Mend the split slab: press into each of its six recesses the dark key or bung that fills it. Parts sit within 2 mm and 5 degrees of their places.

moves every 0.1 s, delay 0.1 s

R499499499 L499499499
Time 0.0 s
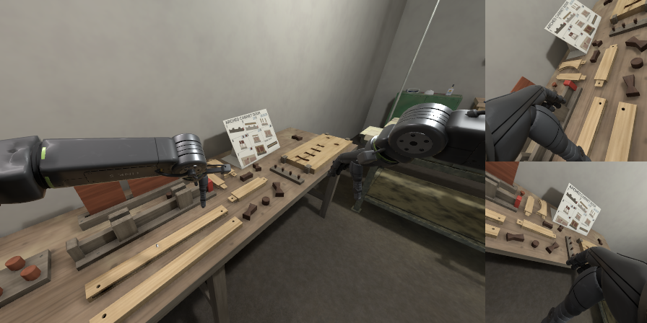C529 R565569340500600500483500598080t513490603i518589604m503590605r489590602l476588586e616526258 L471585352500600500517500402080t513510603i518411604m503410605r489410602l476412586e413530285 E489529

R499496499 L499497499
R499490499e499490501 L499490499e501492501
R500481498e500482501 L499481498e500483500
R500473498e500475501 L499473498e500475500
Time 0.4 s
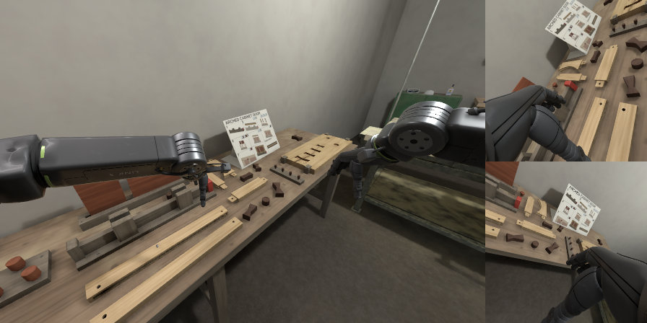C529 R565568340500600500483500599080t513490603i518589604m503590605r489590602l476588586e616527258 L471584352500600500517500402080t513510603i518411604m503410605r489410602l476412586e413531284 E489529

R499469498e499472501 L499470498e501473500
R499470498e498472501 L499470499e501474500
R499473499e499474501 L500474499e501476501
R499480499e500477502 L500480499e501478502
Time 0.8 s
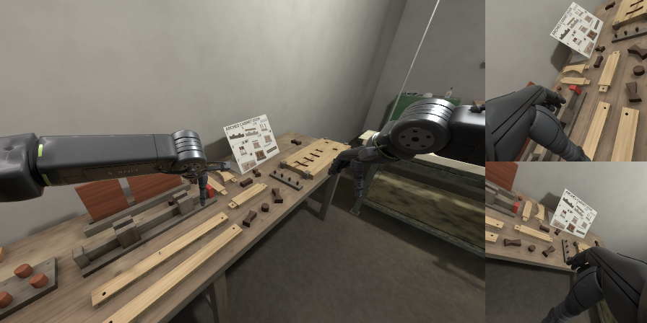C529 R565567340500600500483500599080t513490603i518589604m503590605r489590602l476588586e616527258 L471583352500600500517500402080t513510603i518411604m503410605r489410602l476412586e413531284 E489529

Re500484502 Le500486502
L499496499
hold
hold
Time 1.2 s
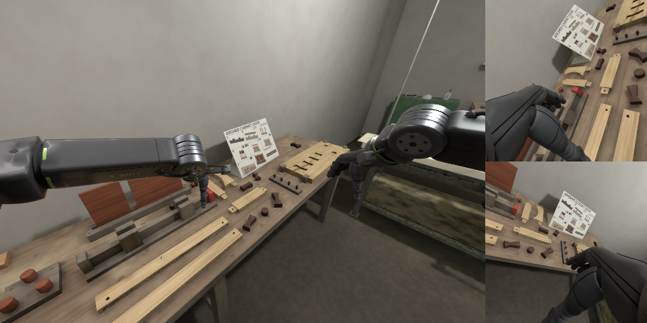C529 R565569340500600500483500598080t513490603i518589604m503590605r489590602l476588586e616526258 L471585352500600500517500402080t513510603i518411604m503410605r489410602l476412586e413530285 E489529

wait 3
Li501500500r500507501l500501501
Lm501500500r500532497l501517506
Li502500500m502500500r501553476l505544499
Lr502548460l506553476
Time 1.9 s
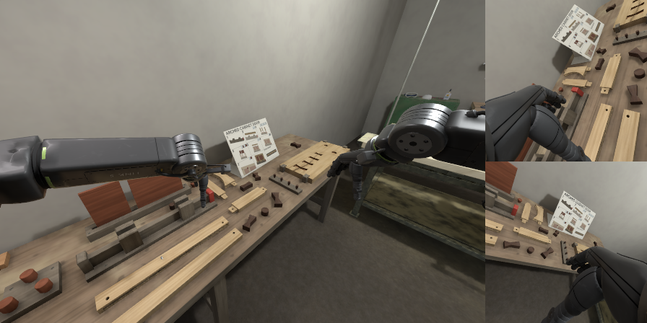C529 R565569340500600500483500599080t513490603i518589604m503590605r489590602l476588586e616526258 L471585352500600500517500402080t513510603i518411604m503410605r489420603l476416588e413530285 E489529

Lr502526458l504537460
Lr501505474
Lr500500492l500500484
Lr500499496l501499495
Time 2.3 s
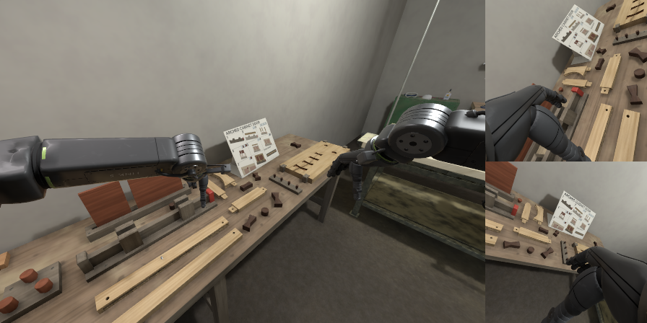C529 R565569340500600500483500599080t513490603i518589604m503590605r489590602l476588586e616526258 L471585352500600500517500402080t513511603i520411604m505410605r492467559l482468556e413530285 E489529

Lr500500498
Ri501500500r500493501l500499501
Rm501500500r500468497l501483506
Ri502500500m502500500r501447476l505456499
Rr502453458l506447476
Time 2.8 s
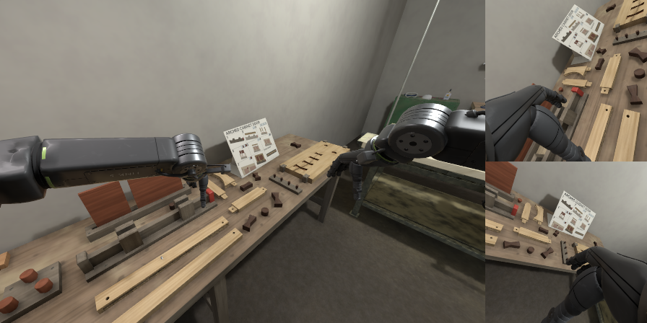C529 R565569340500600500483500599080t513490603i518589604m503590605r489580603l477584588e616526258 L471585352500600500517500402080t513511603i520411604m505410605r492466556l482467551e413530285 E489529

Rr502474460l504463460
Rr500495476
Rr500500490l500500484
Rr500500495l500501495
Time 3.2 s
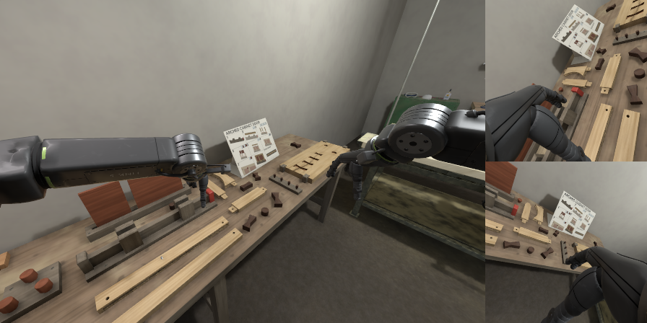C529 R565569340500600500483500599080t513489603i520589604m505590605r491533560l482532556e616526258 L471585352500600500517500402080t513511603i520411604m505410605r492466556l482467551e413530285 E489529

Rr501500498 E505508
Rr501500499 E517531
E532557
E540572
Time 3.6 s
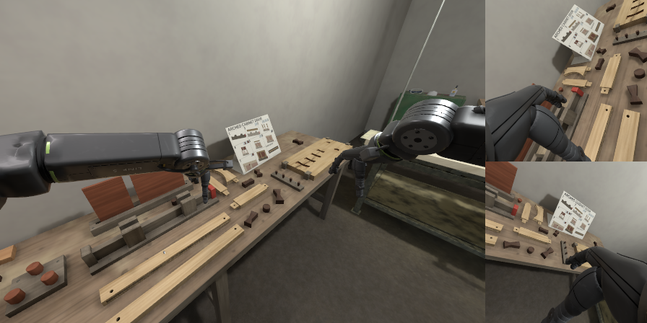C531 R568568339500600500485500599080t513489603i520589604m505590605r492534556l482533551e617525255 L474584353500600500515500401080t513511603i520411604m505410605r492466556l482467551e415529287 E491531

E536564
hold
hold
hold
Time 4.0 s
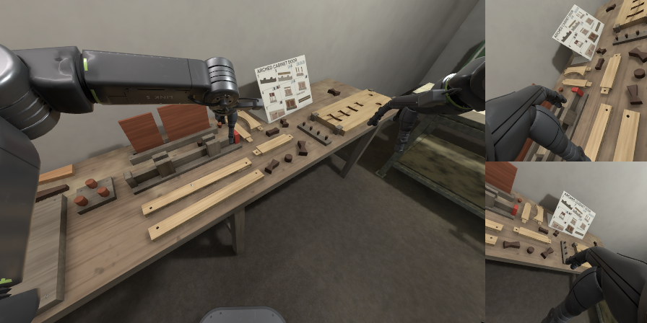C547 R584562330500600500500500600080t513489603i520589604m505590605r492534556l482533551e620519240 L493578358500600500500500400080t513511603i520411604m505410605r492466556l482467551e425523301 E499547

hold
hold
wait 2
B502499500
B508494501
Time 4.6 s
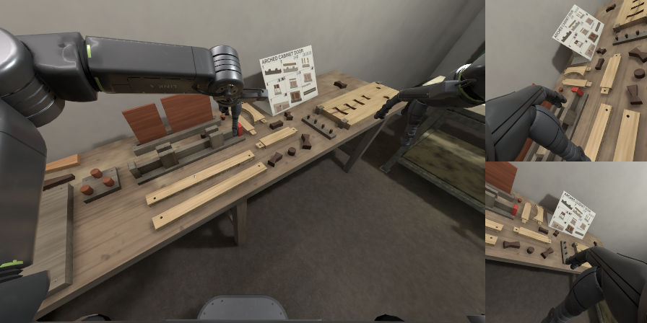C548 R585561329500600500501500600080t513489603i520589604m505590605r492534556l482533551e620519238 L495578358500600500499500400080t513511603i520411604m505410605r492466556l482467551e426523302 E500548

B517487502
B527479504
B536473505
B543468505
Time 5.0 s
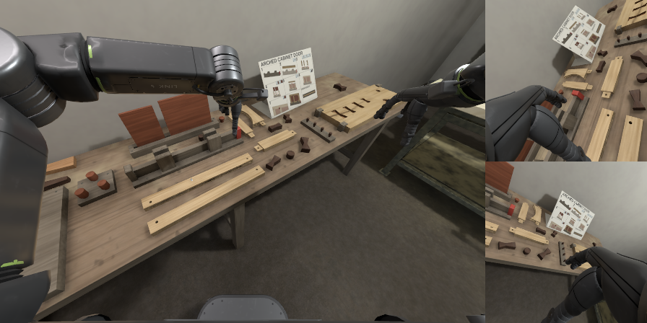C548 R585561330500600500501500600080t513489603i520589604m505590605r492534556l482533551e621519240 L495577359500600500499500400080t513511603i520411604m505410605r492466556l482467551e427523304 E500548

B547464505
B549462506
B549463506
R499498497 B547465506
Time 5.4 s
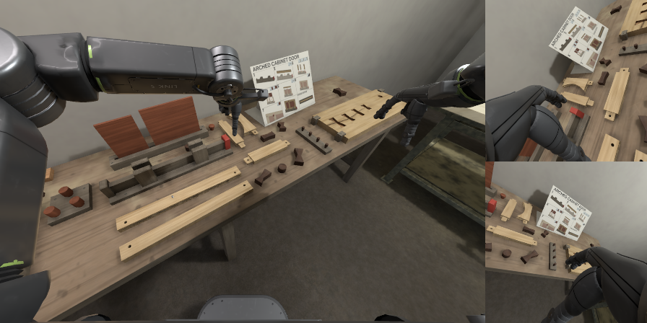C548 R585562329500600500501500600080t513489603i520589604m505590605r492534556l482533551e620519239 L495578358500600500499500400080t513511603i520411604m505410605r492466556l482467551e426523302 E500548

B543468506
B536473505
B528479503
B518486502
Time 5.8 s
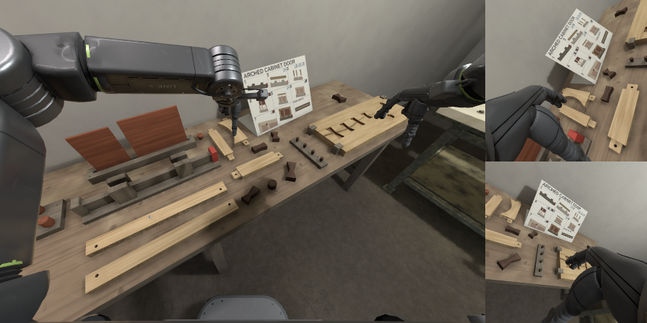C548 R585562328500600499501501600080t513489603i520589604m505590605r492534556l482533551e619519237 L494578358500600500499500400080t513511603i520411604m505410605r492466556l482467551e424523301 E500548

B508493501
hold
hold
hold
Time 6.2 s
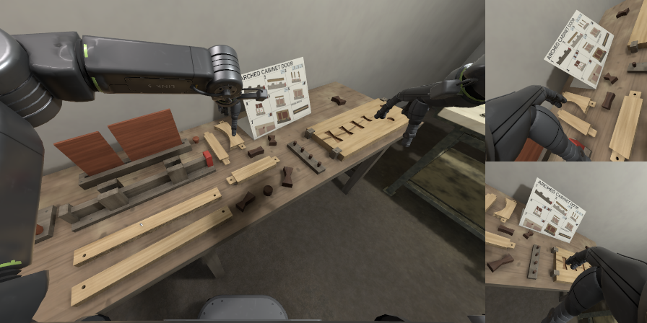C548 R584561328500600500501500600080t513489603i520589604m505590605r492534556l482533551e620519237 L494577357500600500499500400080t513511603i520411604m505410605r492466556l482467551e424523301 E500548

hold
hold
hold
hold
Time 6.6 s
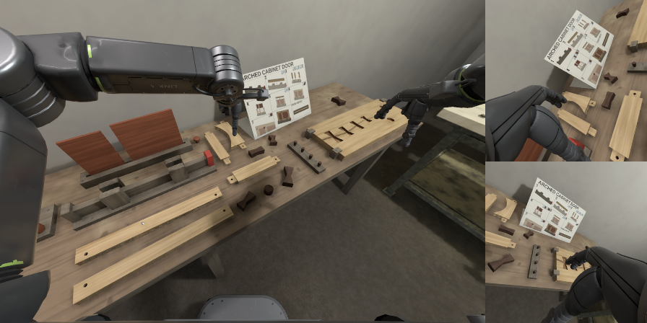C548 R585561329500600499501501600080t513489603i520589604m505590605r492534556l482533551e620519238 L495578358500600500499500400080t513511603i520411604m505410605r492466556l482467551e426523302 E500548

hold
hold
hold
hold
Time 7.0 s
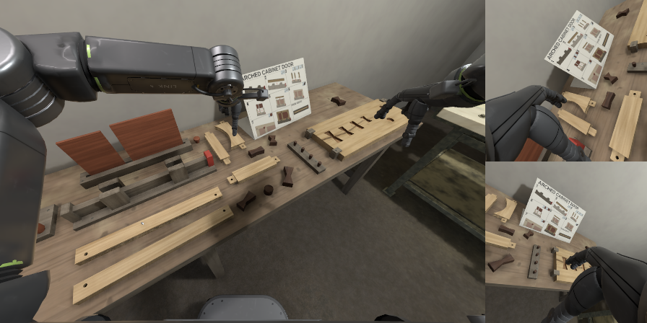C548 R585561329500600500501500600080t513489603i520589604m505590605r492534556l482533551e620519239 L495577358500600500499500400080t513511603i520411604m505410605r492466556l482467551e426523302 E500548

L500500498499500499500
L503503494497499495500
L508507489493498489500e496505501
L515510482488497482500e493507501
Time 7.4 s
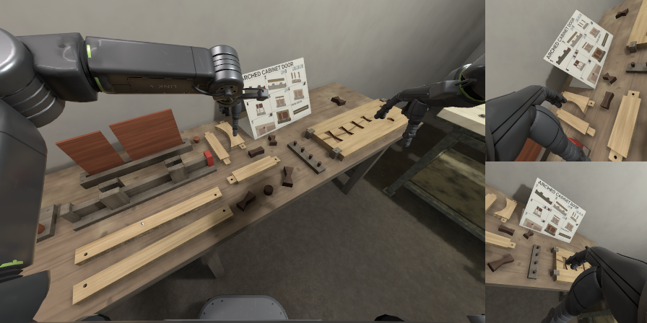C548 R585561329500600500501500600080t513489603i520589604m505590605r492534556l482533551e620519238 L495578358502600498499498400080t513511603i520411604m505410605r492466556l482467551e425523302 E500548

L522511475482495475500e491510501
L528509469477493467500e486513500
L532503465471489461500e483517500
L535492465466484455500e481520499
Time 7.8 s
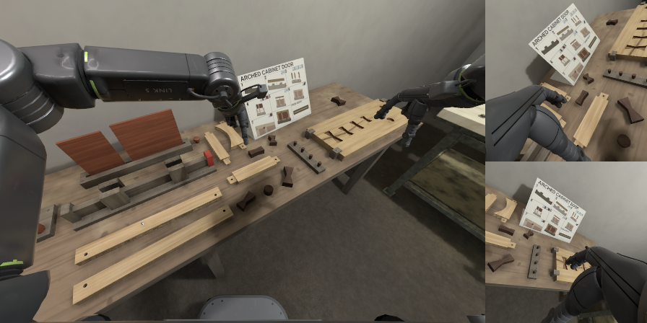C548 R585561329500600500501500600080t513489603i520589604m505590605r492534556l482533551e620519238 L504582349530593479502478403080t513511603i520411604m505410605r492466556l482467551e422526302 E500548

L535479468460479450500e479522498
L531466476455473446500e476524496
L521454489449468444500e475527495
L507449506444463443500e473531493
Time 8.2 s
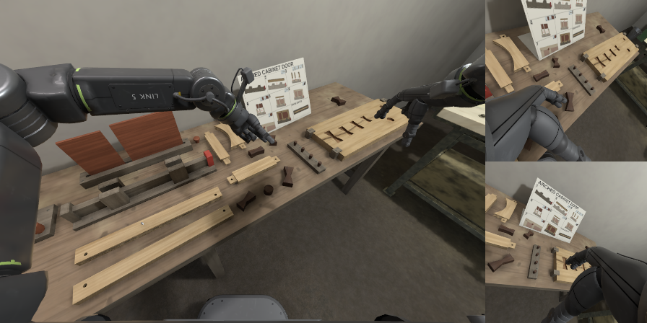C548 R585561329500600500501500600080t513489603i520589604m505590605r492534556l482533551e620519238 L518575337581543460497435424080t513511603i520411604m505410605r492466556l482467551e415533302 E500548

L489450526439458443500e472530490
L469460544435454445500e471530487
L449478556431451447500
L431503559428449449500
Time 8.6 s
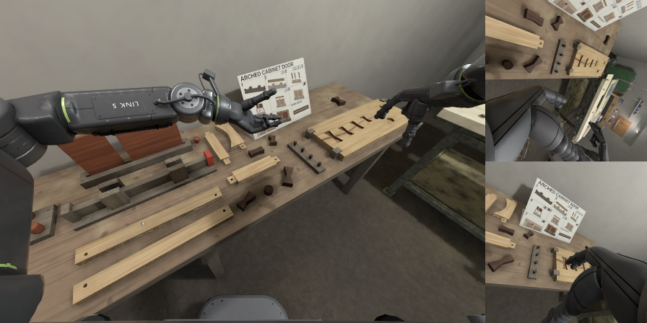C548 R585561329500600500501500600080t513489603i520589604m505590605r492534556l482533551e620519238 L518554345592462508464409478080t513511603i520411604m505410605r492466556l482467551e405542298 E500548

L417528554427448452500e471529478
L406551541427447455500e472527476
L400568523427448458500e469524470
L399575501429449459500e468518465
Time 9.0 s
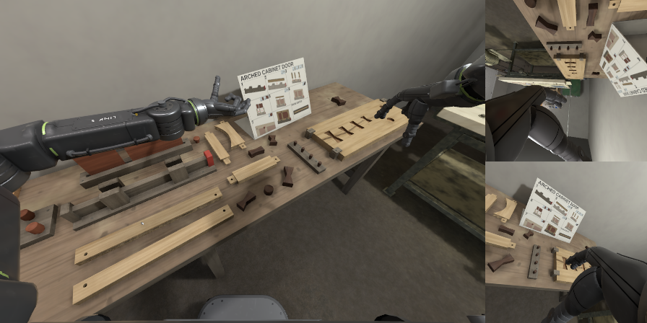C548 R585561329500600500501500600080t513489603i520589604m505590605r492534556l482533551e620519238 L489561369532471590418444511080t513511603i520411604m505410605r492466556l482467551e394552291 E500548

L402573480433451459500e468513460
L409564464438452460500e469508456
L418550454445454461500e471506452
L430536449452456463500
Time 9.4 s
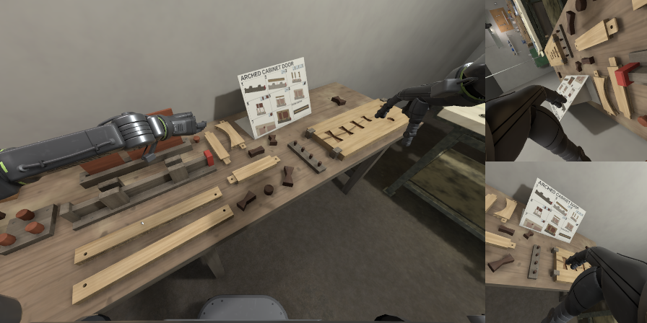C548 R585561329500600500501500600080t513489603i520589604m505590605r492534556l482533551e620519238 L451590365478552583402492480080t513511603i520411604m505410605r492466556l482467551e382558277 E500548

L442525448459459466500
L454515452465463470500
L465508457471469475500
L474503464477475480500
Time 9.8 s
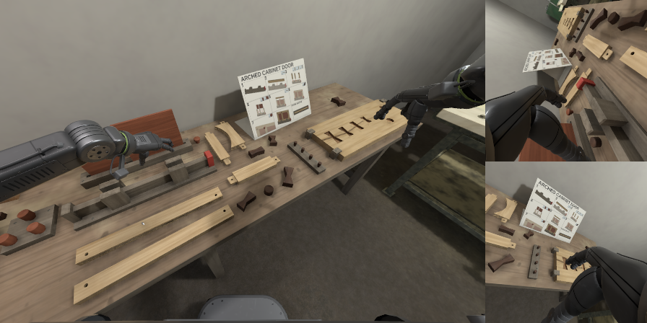C548 R585562329500600500501500600080t513489603i520589604m505590605r492534556l482533551e621519239 L429603346482594529426506433080t513511603i520411604m505410605r492466556l482467551e374558260 E500548

L482500472482481485500
L489499481488487490500
L494499490494493495500
L497499496497497498500
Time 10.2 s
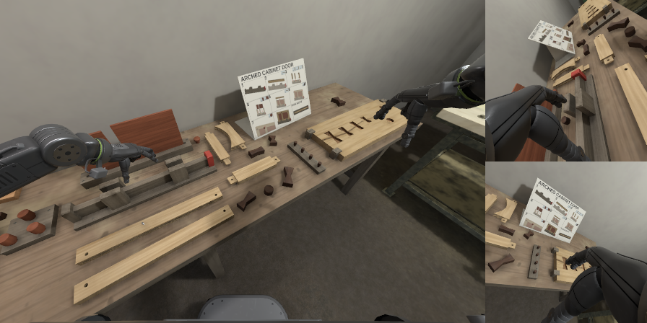C548 R585562329500600500501500600080t513489603i520589604m505590605r492534556l482533551e621519239 L422604335498600502447501415080t513511603i520411604m505410605r492466556l482467551e371556251 E500548

L499499498
hold
hold
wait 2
L500499499
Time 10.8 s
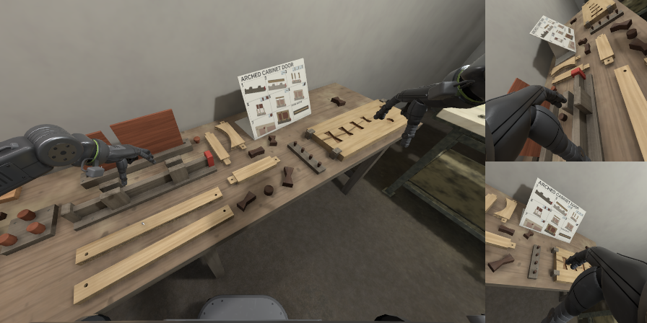C548 R585562329500600500501500600080t513489603i520589604m505590605r492534556l482533551e621519239 L421604334500600499449500414080t513511603i520411604m505410605r492466556l482467551e371555250 E500548

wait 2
R501500498
R504502498500501501500
R509506497501502503500
R514512496501504506500e509520492
R517520496501505508500 L501499498
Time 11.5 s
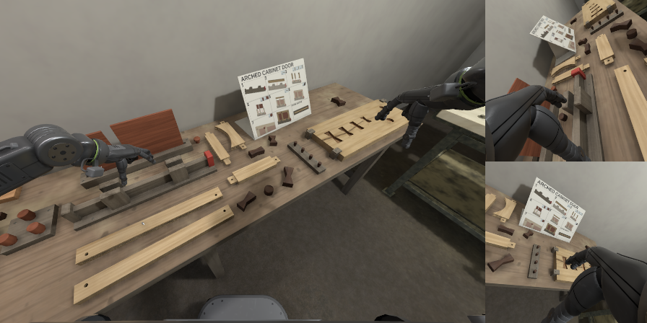C548 R587562329499600500502500600080t513489603i520589604m505590605r492534556l482533551e622521238 L421604334500600500449500414080t513511603i520411604m505410605r492466556l482467551e371555250 E500548

R516528497501505511500
R508536499500504513500e514549496
R495542502500501514500e512557503
R478547507499497515500e508561514
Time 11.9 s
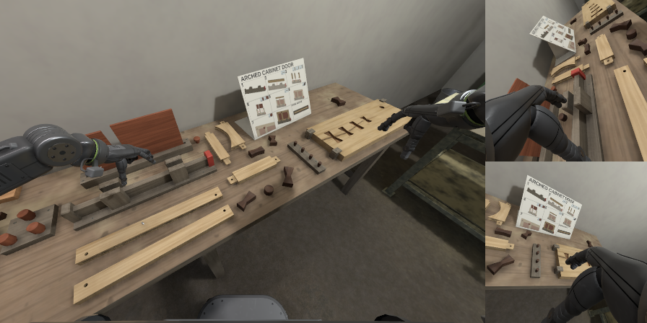C548 R591572328485599502508500600080t513489603i520589604m505590605r492534556l482533551e626535235 L421603333500600500449500414080t513511603i520411604m505410605r492466556l482467551e371555250 E500548

R457548512499492515500e502564527 Le499501501
R436545515499487513500e495564540
R415537516501481510500e486554554
R400528513502476506500e478542564
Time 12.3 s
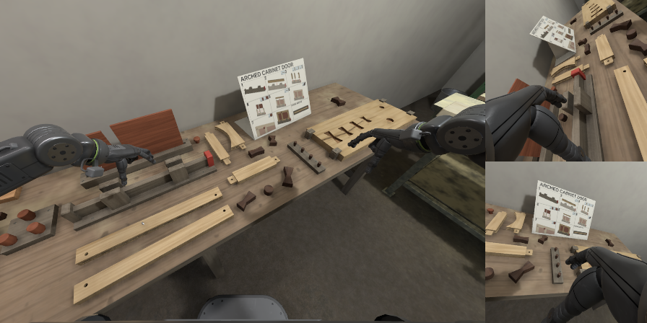C548 R578589332467594499500502600080t513489603i520589604m505590605r492534556l482533551e628558243 L421604333500600500449500414080t513511603i520411604m505410605r492466556l482467551e371556250 E500548

R392519507503473502500e470526571
R391512499505471497500e464513572 L499499499
R397508491507471493500e460497570
R409506484509472489500e457486564
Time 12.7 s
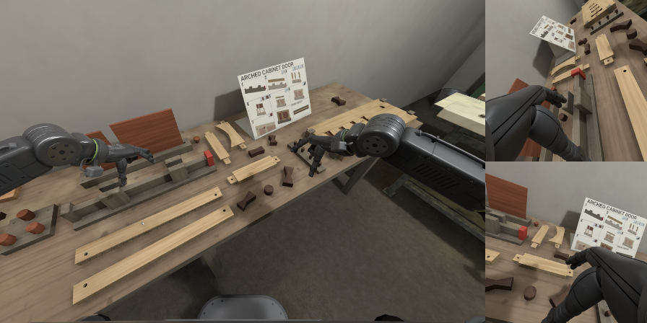C548 R540598336465593490468499595080t513489603i520589604m505590605r492534556l482533551e618569268 L421603333500600500449499414080t513511603i520411604m505410605r492466556l482467551e371556249 E500548

R425506480510474487500e457478555
R441507480510477486500e460473545
R457508482509481486500e466469535
R470508486508485487500e469472527
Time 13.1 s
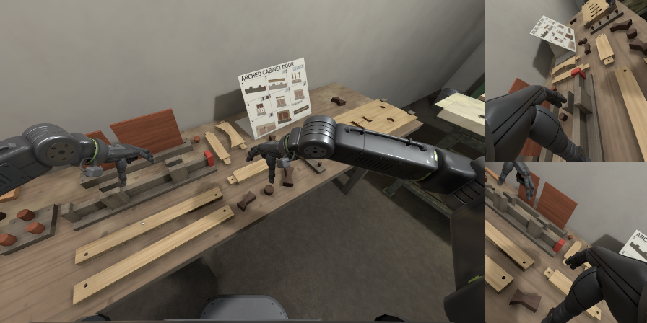C548 R511601330484598492438497578080t513489603i520589604m505590605r492534556l482533551e603563289 L421603333500600500449500414080t513511603i520411604m505410605r492466556l482467551e371556249 E500548

R481506489507489490500e476480518
R490503493505493493500e487488510
Re492493505
R500501498
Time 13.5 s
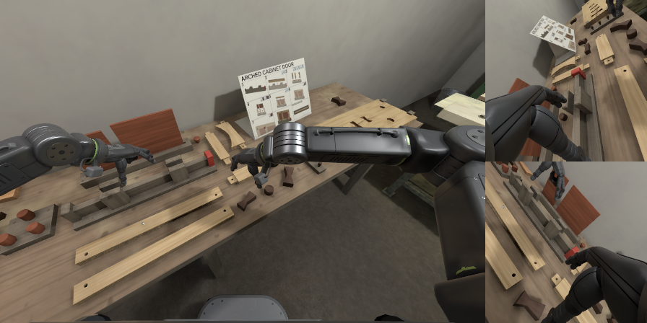C548 R503603327499600499426500568080t513489603i520589604m505590605r492534556l482533551e595554297 L421603333500600500449500414080t513511603i520411604m505410605r492466556l482467551e371556249 E500548

hold
hold
R501499499
hold
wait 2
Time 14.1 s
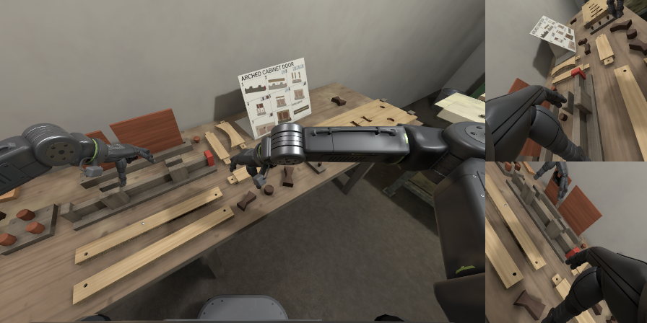C548 R502603327500600500426500567080t513489603i520589604m505590605r492534556l482533551e594553298 L421603333500600500449500414080t513511603i520411604m505410605r492466556l482467551e371556249 E500548

R502499498
hold
hold
R501499499
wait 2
R501503499t500504501i500493501m500496500 L502500508501503501500t500496501i500507501m500504500
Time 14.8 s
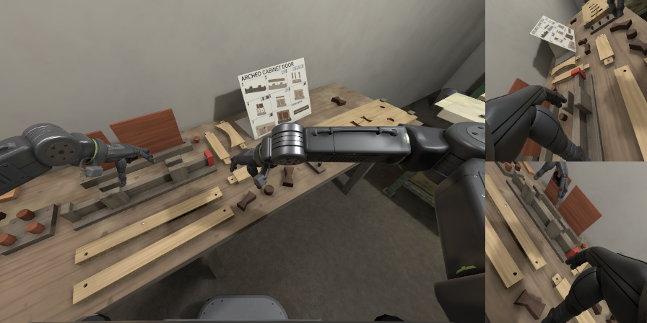C548 R502603326500600500426500567080t513489603i520589604m505590605r492534556l482533551e594553297 L421603333500600500449500414080t513511603i520411604m505410605r492466556l482467551e371556249 E500548

R501507499t500510501i500487501m500490500 L502500518502506502500t500490501i500513501m500510500
R501512499t500511501i500486501m500488500 L503501529502511503500t500489501i500514501m500512500e507504529
R501514499t500513500i500488500m500488500 L504501537503514504500t500487500i500512500m500512500e511506536
R501517499500499500500t500512500i500489500m500488500 L504501543504516504500t500488500i500511500m500512500
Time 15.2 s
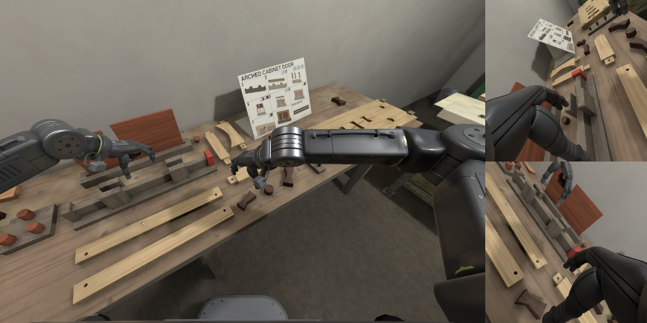C548 R502605327500600500426500567069t513498605i520577606m505581605r492534556l482533551e594555298 L422604339498600501443500418069t513502605i520423605m505419605r492466556l482467551e373557255 E500548

R501519499t500512500i500489500m500488500 L504501545504516504500t500488500i500504500m500512500
R500521499t500507500i500496500m500488500 L504503546505516504500t500493500i500504500m500505500
R500522498t500505500i500495500m500495500 L504506545505516504500t500499500i500501500
R501521499t500504500m500496500 L502515543505515504500t500491499i500507499m500504499r500500499l500500499
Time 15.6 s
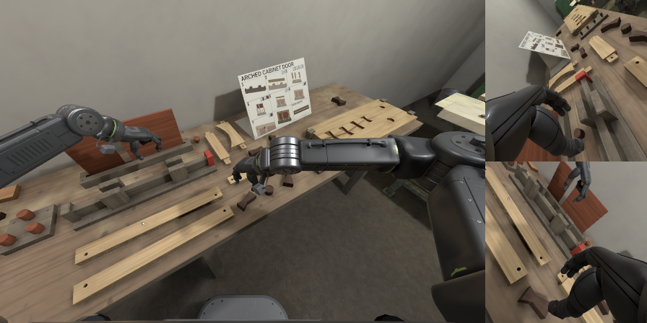C548 R502612326500600500425500566042t513511605i520565606m505567605r492534556l482533551e594559297 L423604355494600506428500431045t513489605i520431606m505432605r492466556l482467551e379561270 E500548

R501519499 L500523538504512503500t500499500i500502500m500502500
R501516499i500498500m500498500 L499531528t500491499i500504499m500505499
R501514498t501512498i500494499m500493498r500500498l501500498 L498534518t500503500i500498500m500500501
R501511499t500502500i500499500m500498500r500500499l501500499 L498531509r500500501
